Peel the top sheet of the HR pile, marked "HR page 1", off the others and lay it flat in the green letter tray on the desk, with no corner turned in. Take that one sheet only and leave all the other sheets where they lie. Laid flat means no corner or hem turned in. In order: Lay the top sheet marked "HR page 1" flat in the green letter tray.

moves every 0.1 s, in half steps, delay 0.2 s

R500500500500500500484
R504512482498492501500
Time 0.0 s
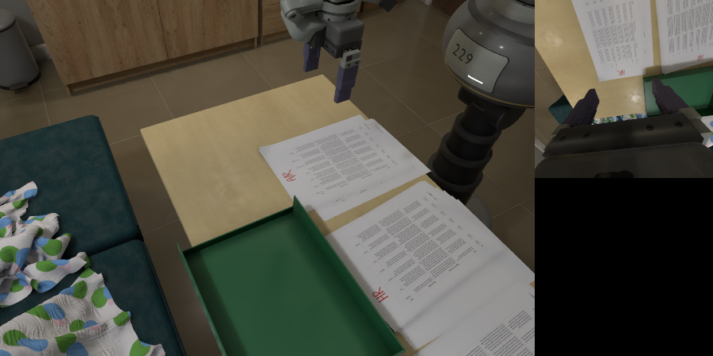C549 R526612403500600500545500411094e579492428

R510530456496478501469
R514550431494464499500
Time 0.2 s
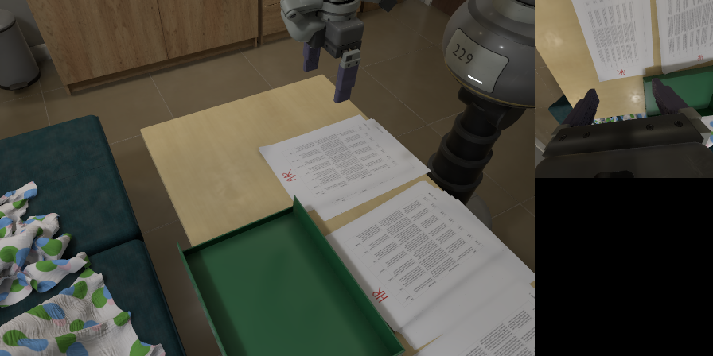C549 R526612403500600500546500411088e579492428

R516564417493456500483
R519576410493454500500
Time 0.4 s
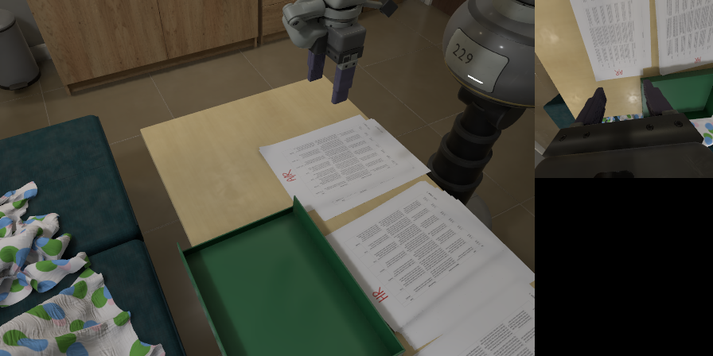C549 R527615398500600499553499415063e577494426

R520584409492454499490
R520594409492456499500
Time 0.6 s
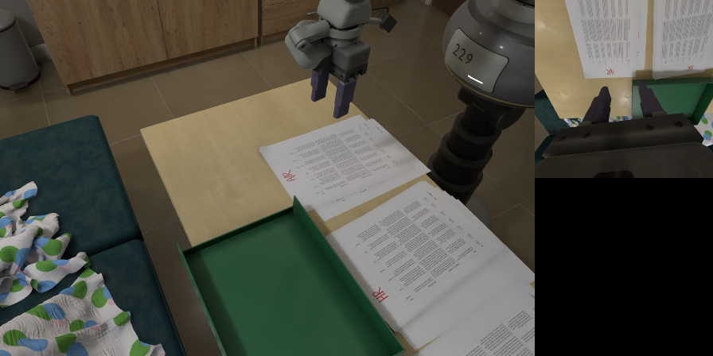C549 R528620393501600497561498421049e576496425

R520600412493458497497
R516606417494460499500
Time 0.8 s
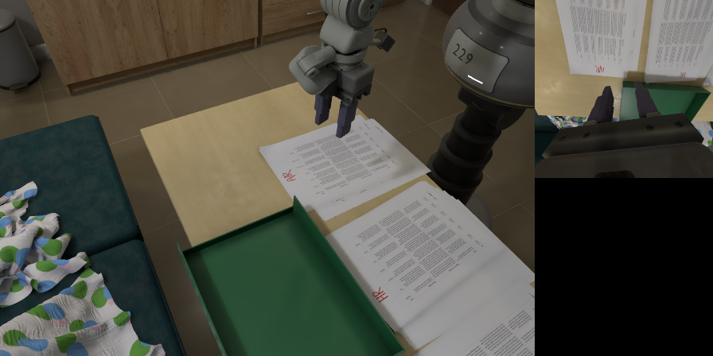C549 R530626386501600496570496429039e574501422

R517610421494464499500
R517612431494470499500
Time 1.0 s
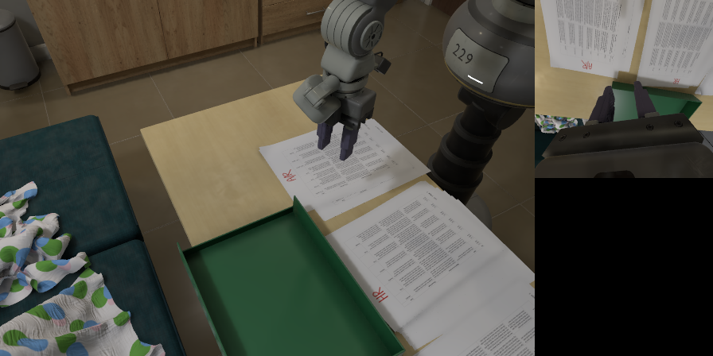C549 R531636377503600494580494440036e570512416

R515610439494474499500
R510596453494480499500
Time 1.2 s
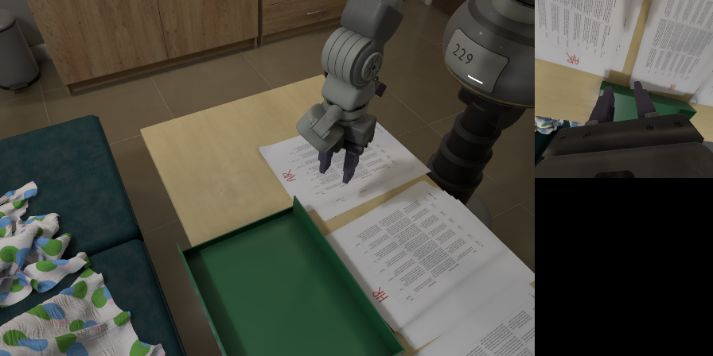C549 R533645371504600493585493448036e568521413

R507580465
R504554478497492500500
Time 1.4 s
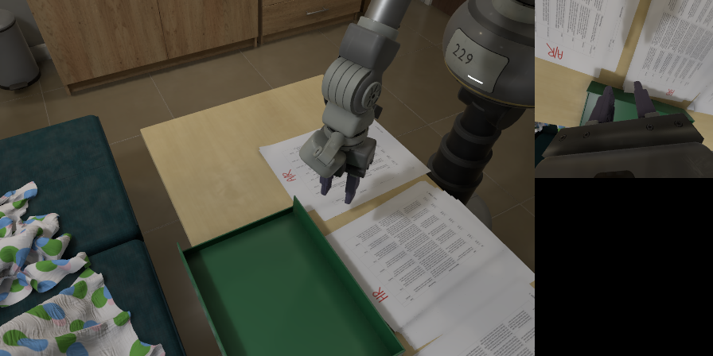C549 R534654367505600493588492453036e566529410

R502532489
hold
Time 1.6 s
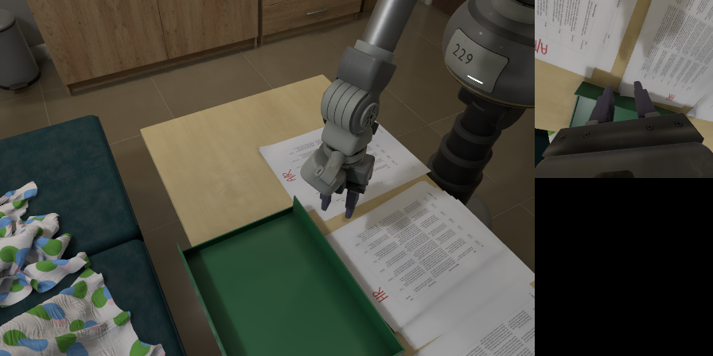C549 R534658365506600492589491455036e566532409

R500506500
hold
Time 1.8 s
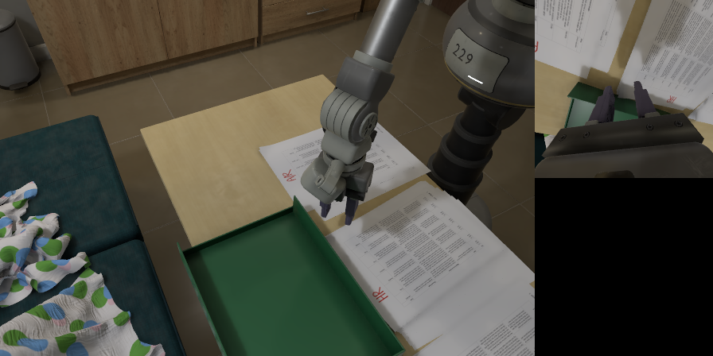C549 R534661364506599492590491456036e566536408

hold
hold
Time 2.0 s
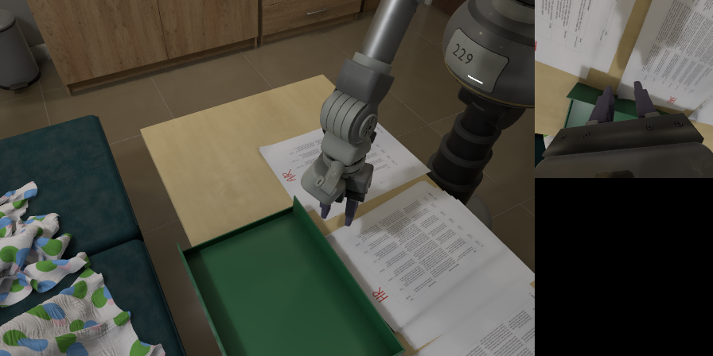C549 R534661364506599492590491456036e565536408

R494530492
R489556485
R490566483
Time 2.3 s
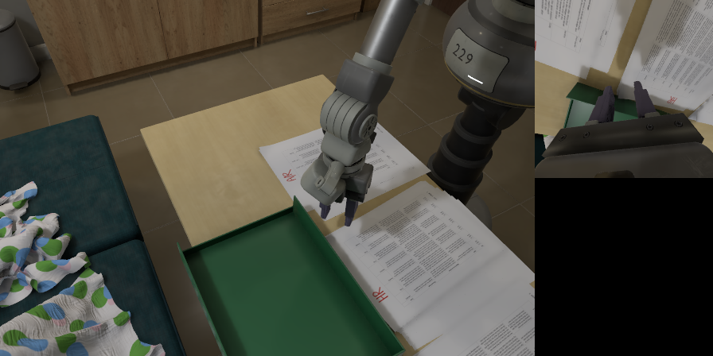C549 R534661364506599492590491456036e565536408

R493554483
R501532484
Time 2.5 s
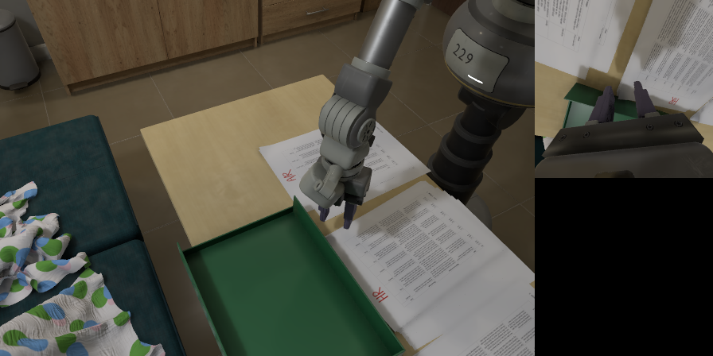C549 R533666363506599492590491456036e565543407

R507516483497500500500
R511504485490494493500
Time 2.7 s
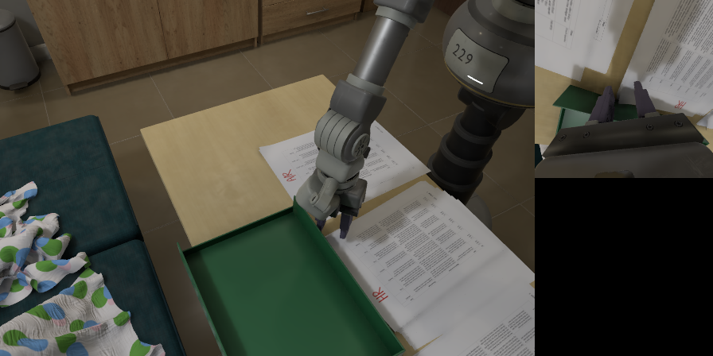C549 R533669362506599492590491456036e565546407

R515496489481488484500
R515490497474482477500
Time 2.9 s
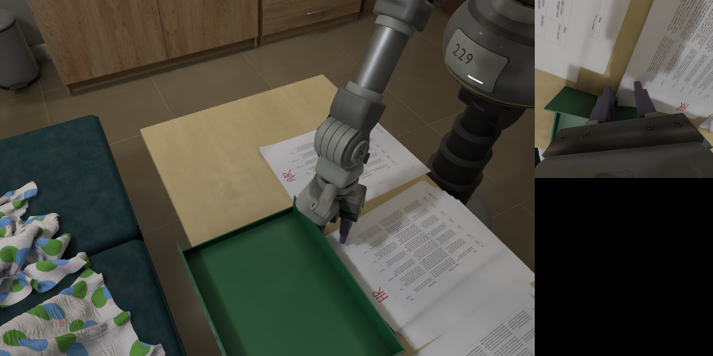C549 R533671361506599492590491456036e565548406

R514486499470482472500
R513482498471482470500
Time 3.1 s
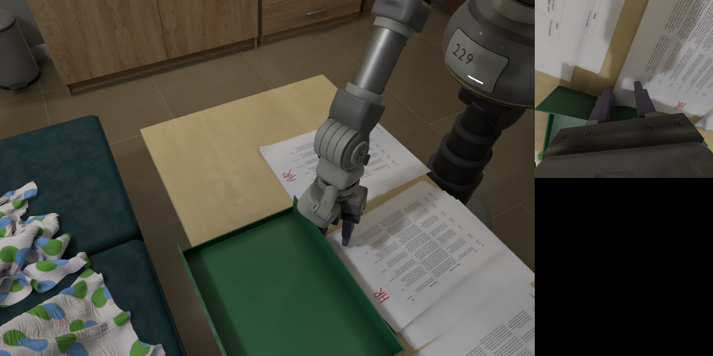C549 R534671359511599487590485460036e562549411

R513482498473482466500
R515482497476484463500
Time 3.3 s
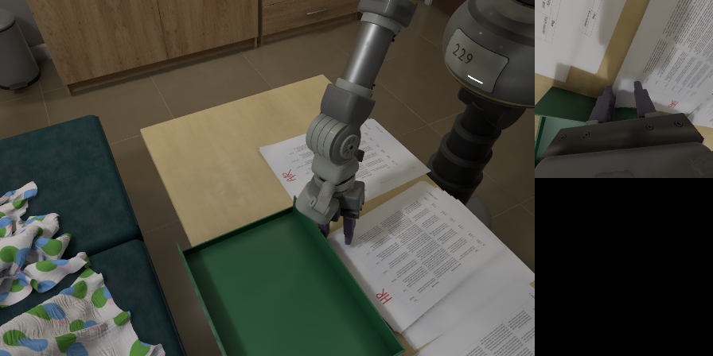C549 R536670359519596480591475467036e559552417

R515482497479484461500
R516482495479490461500
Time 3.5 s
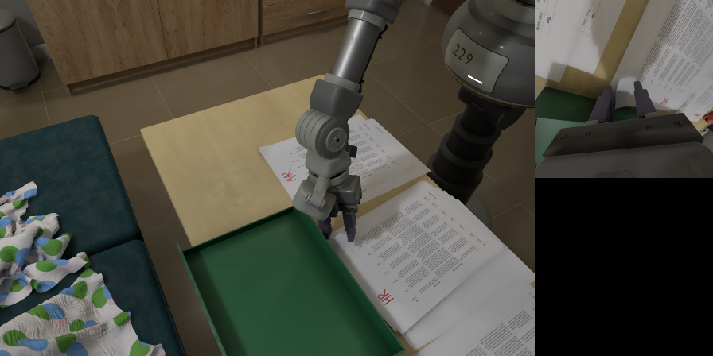C549 R537669359529592474590465473036e556556422

R518484494479494461500
R514488495486498471500
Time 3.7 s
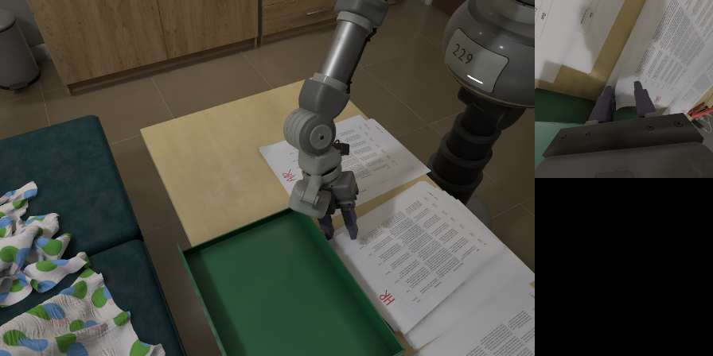C549 R538667359539587471586454479036e556561424

hold
hold
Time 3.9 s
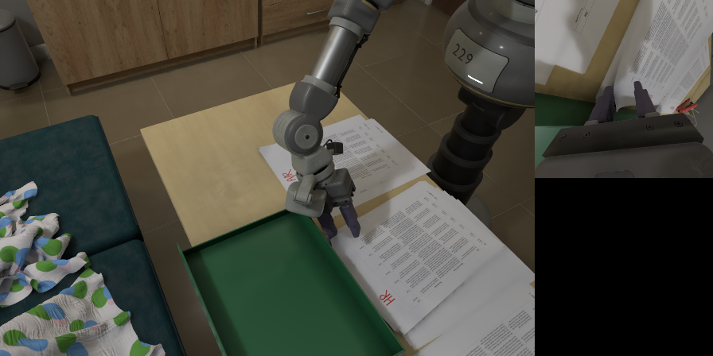C549 R539666358549581467581444483036e556567426

R502500499499500498464
hold
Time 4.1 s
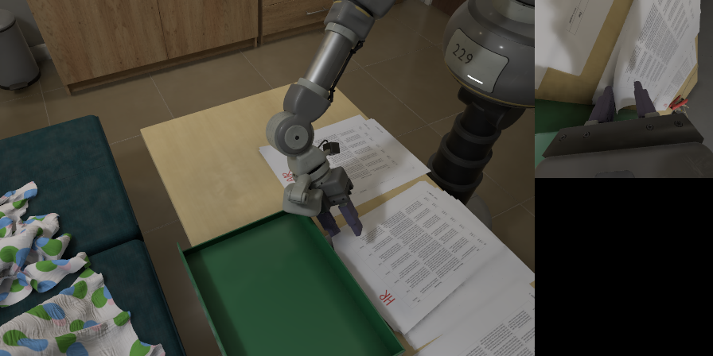C549 R539666358552578466579441484036e556568426

R500500500
hold
